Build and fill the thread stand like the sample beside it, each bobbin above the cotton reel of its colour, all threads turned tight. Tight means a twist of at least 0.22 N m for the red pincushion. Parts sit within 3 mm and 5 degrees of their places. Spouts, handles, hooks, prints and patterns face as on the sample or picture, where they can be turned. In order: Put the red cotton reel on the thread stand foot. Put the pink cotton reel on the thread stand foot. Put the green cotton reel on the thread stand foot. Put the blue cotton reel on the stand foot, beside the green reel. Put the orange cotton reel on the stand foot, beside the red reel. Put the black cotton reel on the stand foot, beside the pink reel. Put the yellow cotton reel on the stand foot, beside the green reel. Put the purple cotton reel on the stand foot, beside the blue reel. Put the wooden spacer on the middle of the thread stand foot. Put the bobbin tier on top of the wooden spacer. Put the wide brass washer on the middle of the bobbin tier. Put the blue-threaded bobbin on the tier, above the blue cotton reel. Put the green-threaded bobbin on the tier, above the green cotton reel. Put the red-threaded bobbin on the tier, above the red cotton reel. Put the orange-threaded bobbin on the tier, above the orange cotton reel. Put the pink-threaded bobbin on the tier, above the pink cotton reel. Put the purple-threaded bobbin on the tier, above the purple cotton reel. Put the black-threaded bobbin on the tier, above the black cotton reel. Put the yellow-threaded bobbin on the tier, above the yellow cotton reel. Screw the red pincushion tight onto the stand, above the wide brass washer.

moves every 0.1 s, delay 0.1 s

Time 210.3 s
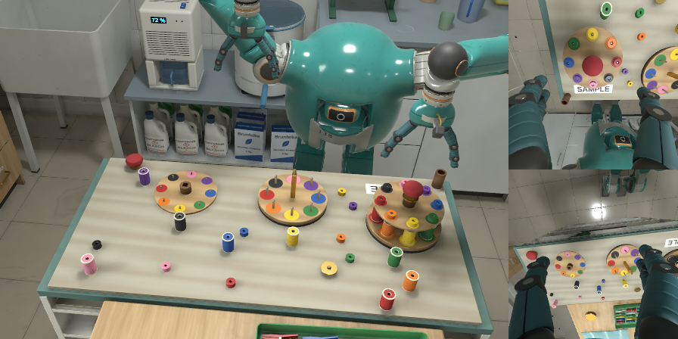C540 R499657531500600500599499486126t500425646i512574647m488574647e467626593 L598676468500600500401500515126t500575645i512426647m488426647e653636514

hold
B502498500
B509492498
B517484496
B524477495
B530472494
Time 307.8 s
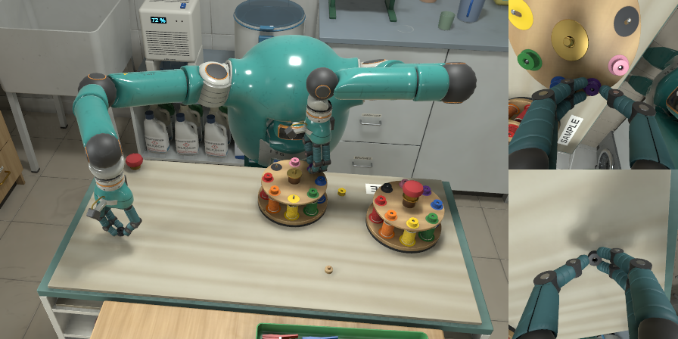C540 R432717453500600499406500533010t500486645i512514646m488512646e405670521 L543705495500600500468500595021t500520645i512482646m488481646e617646498

R549489524 L501491500t500504500i500495500e501495503
R549489524 L508493499t500503500i500497500m500497500e507498504
R548489523 L517497498e516502506
R549489523 L528505497500501500500e527507509
R549489523e511493485 L536514496e535511512
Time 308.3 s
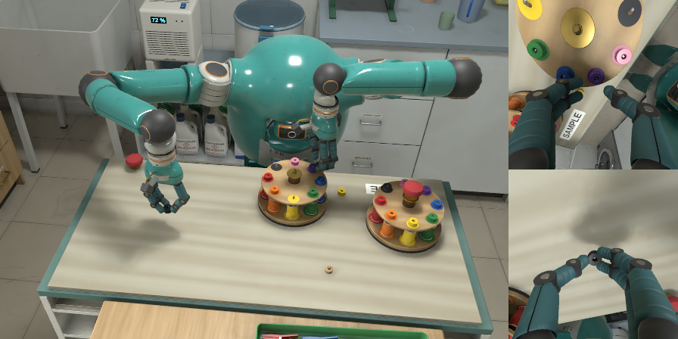C540 R459711466499600500406500533009t500486645i512514647m488512646e407667518 L550703494500600500468500595030t500524645i512477646m488477646e623646501

R549488523 L535527496
R549488523t500507498i500492497m500496498 L529535497
R548490523 L518531498500501500500
R548489524 L509521499
R548489524500501499500t500504499i500495498m500499500 L503513500
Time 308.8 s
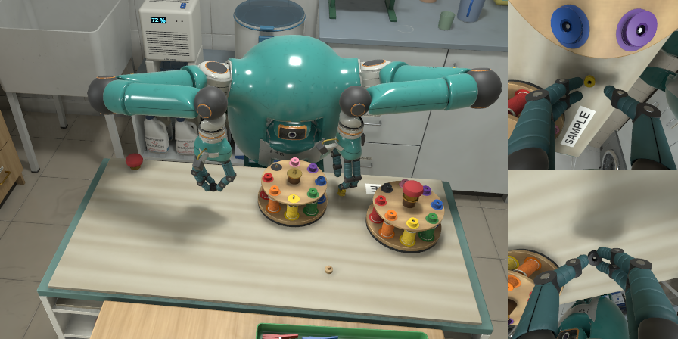C540 R485705479499600500406499533010t500486645i512514646m488512645e418664506 L563717493500600500469500595030t500524645i512477646m488477646e636655504

R548489523t500504498e531487476 L501509500
R549490523e537485476 L500505500
R548491523e540486477
R544494522e540489480
R538495518m500498499e535490485
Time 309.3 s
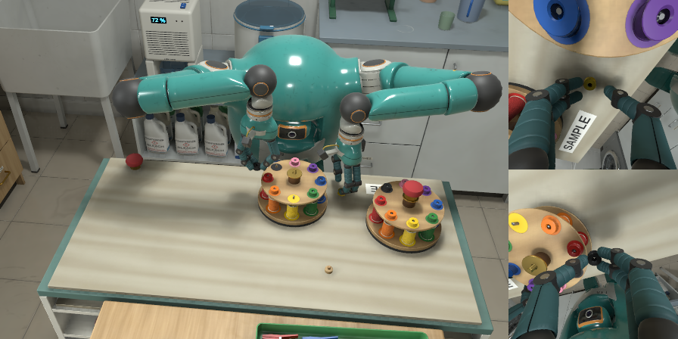C540 R511700492499600500406500534011t500485645i512514646m488512646e438656493 L563720493500600500469500595030t500524645i512477646m488477646e636656504

R527497513t500505498i500494498e525492491
R516499508m500497499
R507503504t500506498
R502506501
R499506499
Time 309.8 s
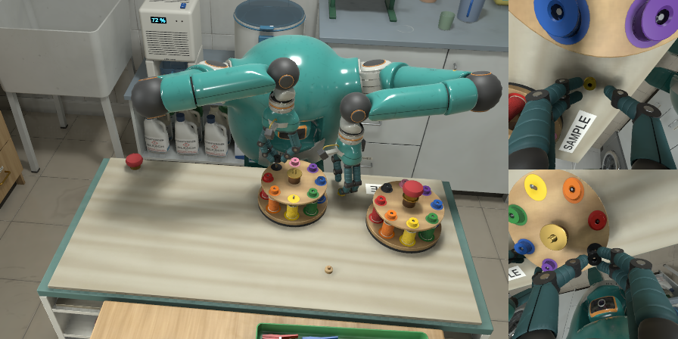C540 R520700497500600500406500534010t500485645i512514646m488512646e446655490 L563720493500600500469500595030t500524645i512477646m488477646e636656504

R499504499
hold
R500501500
Ri500493497
hold
Rt500506498m500496499 L500501500
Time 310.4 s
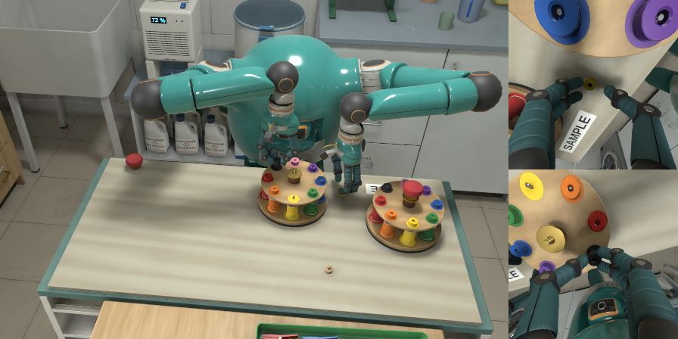C540 R519702496500600500406500534010t500485645i512513646m488513646e446655490 L563720493500600500469500595030t500524645i512477646m488477646e636656504

R500502501t500507498 L500504500
R500503501t500507497 L499507500t500498500i500501500m500502500
R500505501m500496498 L499509500t500497499i500502500
R500505501 L500508500t500497500
R500505500 L500505500t500496500i500504500m500504500
